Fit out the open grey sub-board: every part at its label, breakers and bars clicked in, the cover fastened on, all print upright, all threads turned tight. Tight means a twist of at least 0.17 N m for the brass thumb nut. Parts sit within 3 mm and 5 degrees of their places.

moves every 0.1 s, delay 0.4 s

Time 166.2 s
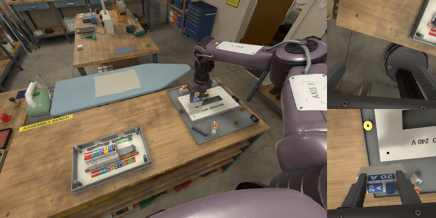C549 R541639382500600500596500529044e578548321 L371598265500600500584500554110e389508193 E479549

R446498467500524501500e468495507
R446498466500525501500e465496506
R446498466500525500500e460494504
R446500467500524500500e457499503
R446499468500524500500e456502501
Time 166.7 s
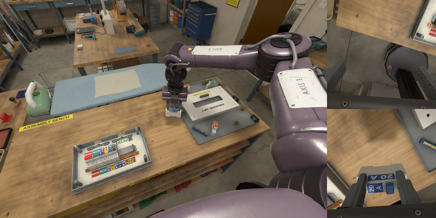C549 R510639365500600500599500484044e569545324 L372598265500600500584500554110e389508193 E479549

R447499468500524501500e452499497
R447499468500524501500e451503494
R447500468500524500500e451506491
R449505468500524501500e450506487
R454510471500524501500e452511484
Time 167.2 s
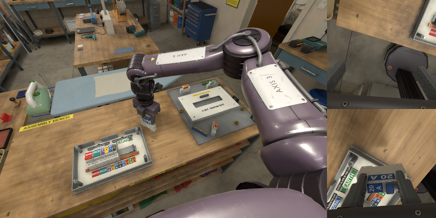C549 R479639347500600500581500442044e548544326 L372599265500600500584500554110e389508194 E479549

R468519479500522500500
R481529488500518501500
R493536495500510501500
R501538499
R503530500
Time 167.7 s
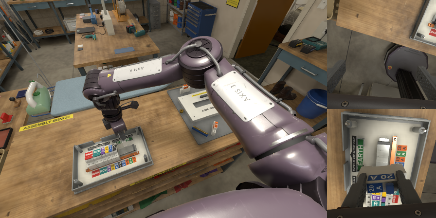C549 R451642331500600500547500412044e523546321 L372599265500600500584500554110e390508194 E479549

R502519499
R501509498500500500500
hold
hold
hold
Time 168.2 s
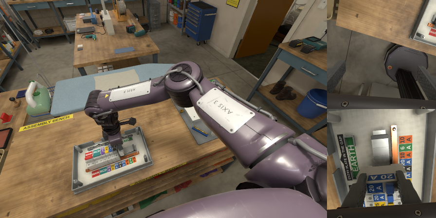C549 R448660329500600500535500407044e515559317 L372598265500600500584500554110e390508194 E479549

hold
hold
R498505498
R496510497
R497510498
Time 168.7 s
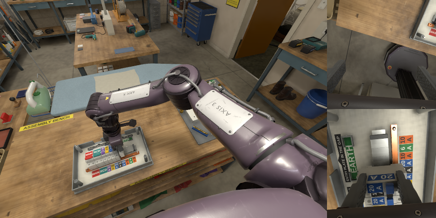C549 R448662329500600500535500406044e514561317 L372599265500600500584500554110e390508194 E479549

R500507499
R502504498
R503501497
hold
hold
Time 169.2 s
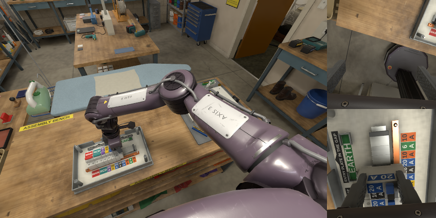C549 R446666329500600500535500406044e512563315 L372599265500600500584500554110e390508194 E479549

R502501498
R502502499
hold
hold
R502505499
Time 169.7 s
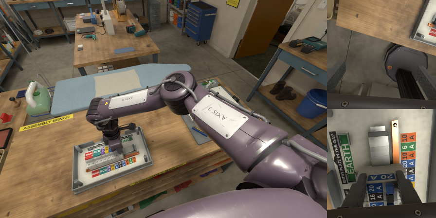C549 R446667328500600500535500406044e512564315 L372599265500600500584500554110e390508194 E479549

R502510499
R502513499
R502515499
R502515499
R502514499
R502508499
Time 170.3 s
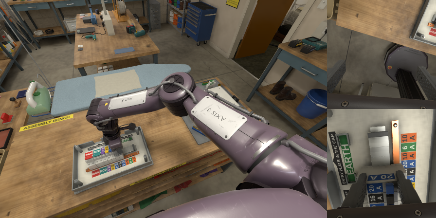C549 R446668329500600500535500406044e511565315 L372598265500600500584500554110e389508195 E479549

R502502499
R502499499
R502496499
hold
hold
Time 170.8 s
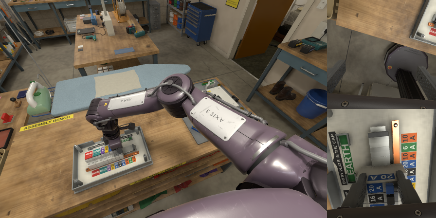C549 R445668330500600500535500406044e510565315 L371599266500600500584500554110e389509196 E479549

hold
hold
R502496499500500500510
hold
hold
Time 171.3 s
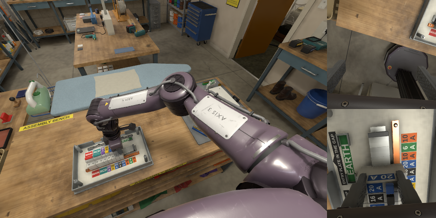C549 R446668328500600500535500406044e512565315 L372598265500600500584500554110e390508194 E479549

hold
hold
hold
hold
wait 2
R502483499e500487501
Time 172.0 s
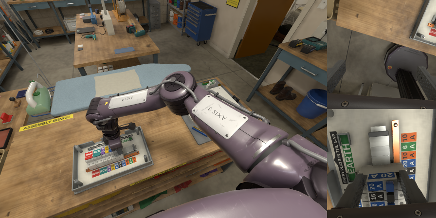C549 R446667328500600500535500406054e512564315 L372598265500600500584500554110e390508194 E479549

R504466499500501500508
R515464502500504500500
R529471506500507500500
R546481512500508500500
R558490515500508500500
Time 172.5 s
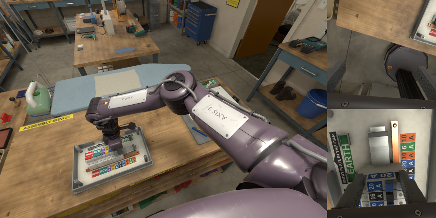C549 R446665328500600500535500406054e513562315 L372599265500600500584500554110e390508194 E479549

R564495517499508500500e557493515
R564498516499508500500e556494509
R564500515500508500500e556495504
R564500516500508500500
R563500516500508500500
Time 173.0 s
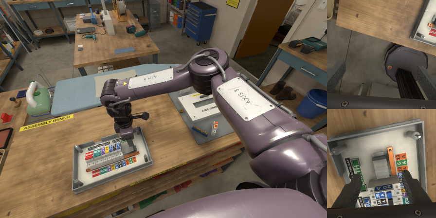C549 R465651333500600501524501403062e533554325 L372599265500600500584500554110e390508194 E479549

R564500516500508500500
R564500517500508500500e549497486
R565500517500508499500e543496484
R564499516499508499500e541499482
R564500516500508500500e537499480
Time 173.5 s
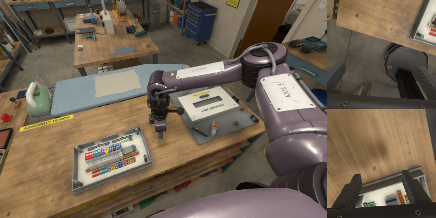C549 R499651343499600500508500400062e566551326 L372599265500600500584500554110e389509194 E479549

R564501516500508500500
R563500517500508500500
R563501517500508500500
R561502516500508499500
R553506513500508499500
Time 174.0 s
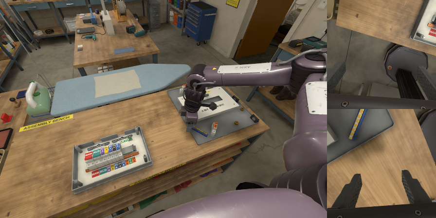C549 R535651352499600500493500400062e591550315 L371599265500600500584500554110e389509194 E479549

R542509510500508500500
R528512506500508500500
R514512503501508499500
R505507501501505499500
hold
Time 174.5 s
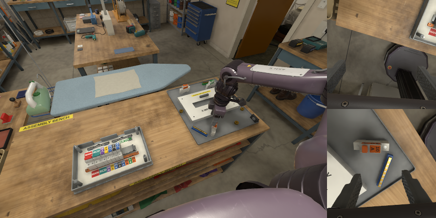C549 R567653361499600499477499403062e604552305 L371598265500600500584500554110e389508194 E479549

hold
hold
hold
hold
R499499499
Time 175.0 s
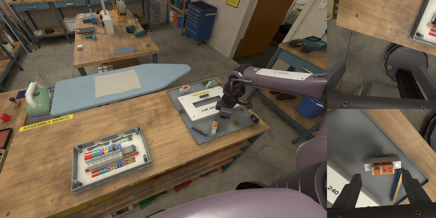C549 R576657363500600500467500406062e605554304 L371598265500600500584500554110e389508194 E479549

R498499499
hold
hold
hold
R496513500e492501509
R493527501e485505514
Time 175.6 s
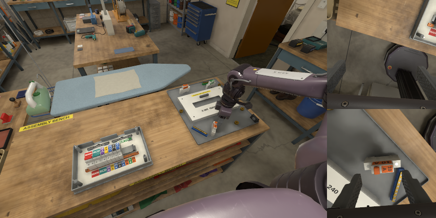C549 R575657363500600500467500406062e605554304 L371598265500600500584500554110e389508194 E479549

R495530500
R498526499
R500520499
R500512499
R501505499
hold
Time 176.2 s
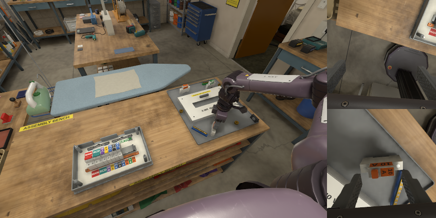C549 R573667364500600500467500406062e601556308 L371598265500600500584500554110e389508194 E479549

hold
R499499499500500500460
R500499499500500500460
R500499499500500500460
hold
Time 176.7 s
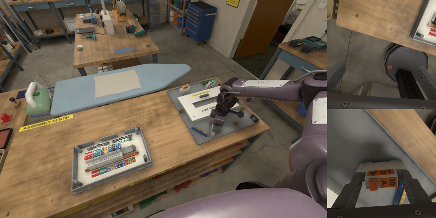C549 R573673364500600500467500406062e599559309 L371598265500600500584500554110e389508194 E479549

R500499499500500500460
R500499499500500500490
R500499499500500500490
R500499499500500500490
hold
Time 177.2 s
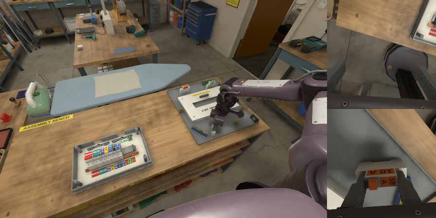C549 R573673364500600500467500406044e599559309 L371598265500600500584500554110e389508194 E479549

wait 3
R500483499
R500467499
R501455498
R501449498
R500453499e508486492
R500464499e502488497
R500480499
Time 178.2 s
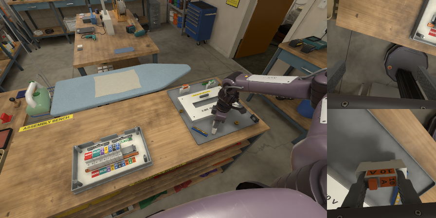C549 R573664363500600500467500406044e601556307 L371598265500600500584500554110e389508194 E479549

hold
R500499499
hold
B500500501
B499499505
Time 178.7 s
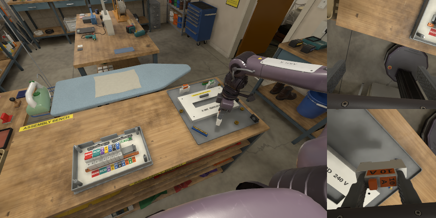C549 R574645364500600500467500406044e606550303 L371598265500600500584500554110e389508194 E479549

B497497512
B496495521
B494492529
B492490537
B491488545
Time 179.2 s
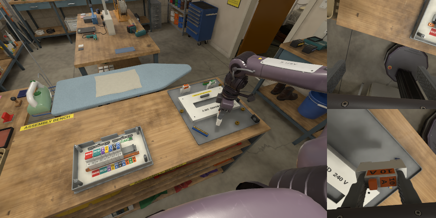C549 R574645364500600500467500406044e606550302 L371598265500600500584500554110e389508194 E479549

B490486552
B488484558
B487483563
B487481569
B486480573
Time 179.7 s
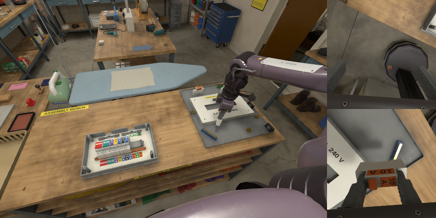C549 R574645364500600500467500406044e607550301 L371598265500600500584500554110e388508196 E479549

B485479576
B485479578
B485478580
B485478580
B485478580
